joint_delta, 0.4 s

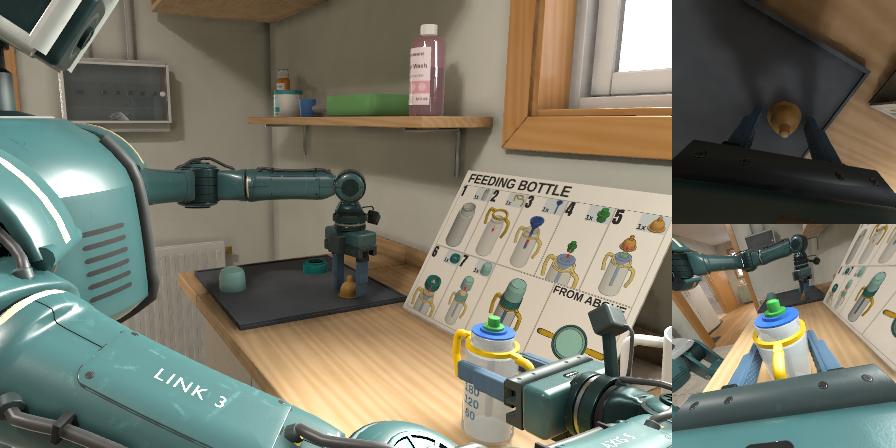R joints 66 26 -73 50 -25 84 -99, 533 -52 965, -30 95 -9, 95 30 1, 59. L joints 76 65 -76 81 84 -90 41, 491 442 907, 0 0 -100, 44 -90 0, 60. Torso joints 373. Base. Camera 230 -571 1244, 22 96 -19, 97 -22 0

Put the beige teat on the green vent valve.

R500500500500500500499487 L498500500500499503500471 B500500500
